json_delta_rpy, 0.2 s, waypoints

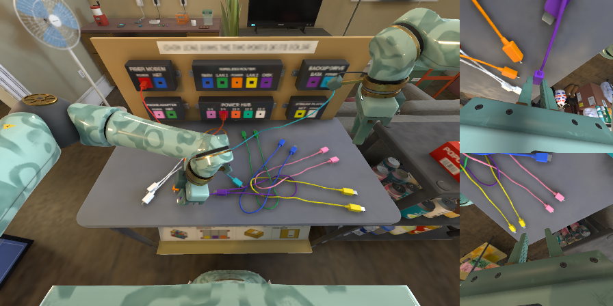R 458 -341 179, -8 -20 -98, 94 -34 -1, 34. L 340 135 38, -12 48 -87, -97 -24 0, 16. Base. Head 0 51. Camera 153 0 479, 63 0 -78, 0 -100 0

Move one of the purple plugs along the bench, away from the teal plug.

{"right": {"position": {"x": 0.0, "y": -0.1, "z": 0.0}}, "left": {"position": {"x": -12.1, "y": 22.0, "z": -9.5}, "rotation": {"roll": 0.5, "pitch": 0.5, "yaw": 3.5}, "grip": 0.00}, "base": {"forward": -0.1, "left": 0.0, "turn_left": 0.0}, "head": {"pan": 0.1, "tilt": 0.0}}
